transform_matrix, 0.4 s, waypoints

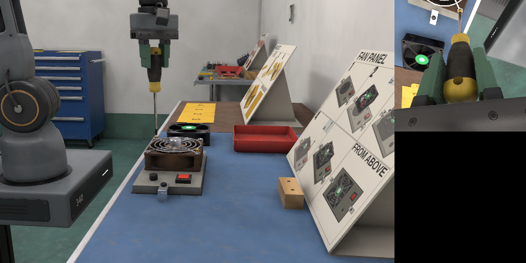R 336 55 235, -1 1 -100, -85 -52 0, 31. Base. Camera 503 -768 288, -8 97 -25, 100 9 1
matrix: 0.523 -0.852 -0.009 0.336 -0.852 -0.523 0.014 0.055 -0.017 0.000 -1.000 0.235; gripper: 0.031
base: 0.000 0.000 0.000

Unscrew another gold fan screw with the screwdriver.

matrix: 0.524 -0.852 -0.010 0.336 -0.852 -0.524 0.014 0.056 -0.017 0.001 -1.000 0.231; gripper: 0.022
